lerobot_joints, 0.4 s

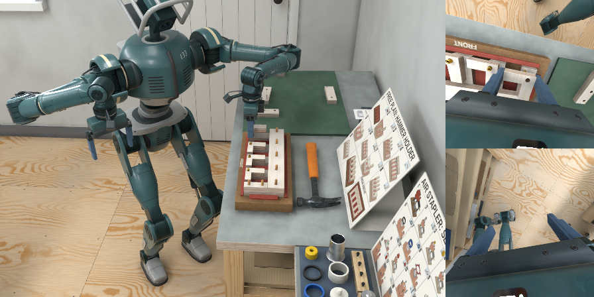R joints 106 78 -83 121 -75 108 -134, 343 -338 1042, 0 0 -100, 0 -100 0, 110. L joints 87 45 -79 115 92 -99 -61, 403 162 958, -1 0 -100, -75 66 1, 62. Torso joints 352. Base. Camera 1597 -743 1899, -69 45 -56, 56 83 -3
{"right_j1.pos": 106.3, "right_j2.pos": 77.7, "right_j3.pos": -82.9, "right_j4.pos": 120.7, "right_j5.pos": -74.7, "right_j6.pos": 107.8, "right_j7.pos": -134.4, "right_grip.pos": 100, "left_j1.pos": 87.3, "left_j2.pos": 44.7, "left_j3.pos": -79.5, "left_j4.pos": 114.6, "left_j5.pos": 92.3, "left_j6.pos": -98.8, "left_j7.pos": -61.1, "left_grip.pos": 56, "t1.pos": 352.1, "forward.pos": 0.0, "left.pos": 0.0, "turn_left.pos": 0.0}

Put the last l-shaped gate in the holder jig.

{"right_j1.pos": 106.3, "right_j2.pos": 77.7, "right_j3.pos": -82.8, "right_j4.pos": 120.7, "right_j5.pos": -74.7, "right_j6.pos": 107.9, "right_j7.pos": -134.4, "right_grip.pos": 100, "left_j1.pos": 87.1, "left_j2.pos": 44.4, "left_j3.pos": -79.6, "left_j4.pos": 114.0, "left_j5.pos": 92.0, "left_j6.pos": -98.5, "left_j7.pos": -61.5, "left_grip.pos": 48, "t1.pos": 351.9, "forward.pos": 0.2, "left.pos": -0.1, "turn_left.pos": 0.0}
